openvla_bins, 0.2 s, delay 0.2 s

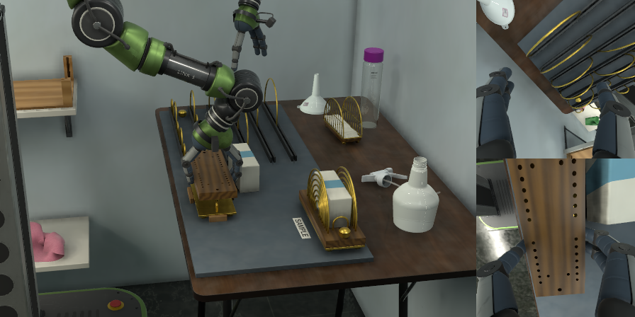R -59 41 1822, -2 81 59, 98 -9 15, 79, tips 0 -49 145, 12 47 146, -12 47 146. L 28 -285 2250, 3 90 44, -52 39 -76, 126, tips 0 75 145, 12 -74 147, -12 -74 147. Base. Camera 888, 1 -90 -43

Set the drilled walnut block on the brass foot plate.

128 131 129 128 128 128 129 128 128 128 128 128 128 128 128 128 128 128 128 128 128 128 255 128 128 128 128 128 128 128 128 128 128 128 128
